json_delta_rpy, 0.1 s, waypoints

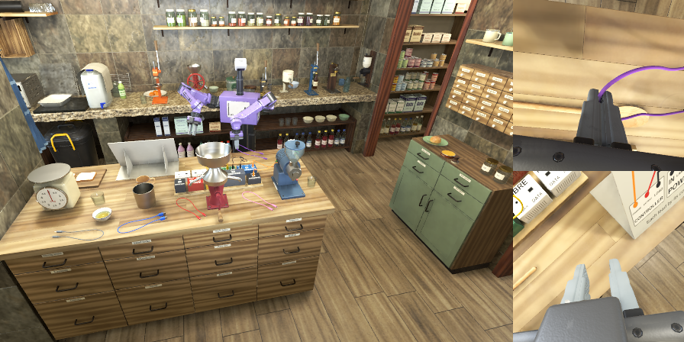R 623 -243 219, 52 -10 -85, -19 -98 0, 27. L 560 82 109, -1 1 -100, -31 95 1, 3. Base. Camera 2488 539 1128, -84 -13 -53, -16 99 1

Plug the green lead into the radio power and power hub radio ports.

{"right": {"position": {"x": 0.2, "y": -0.1, "z": -0.1}}, "left": {"position": {"x": 11.6, "y": -34.9, "z": -46.7}, "rotation": {"roll": -0.4, "pitch": -1.7, "yaw": -1.3}, "grip": 0.00}, "base": {"forward": -0.2, "left": 0.0, "turn_left": 0.0}}
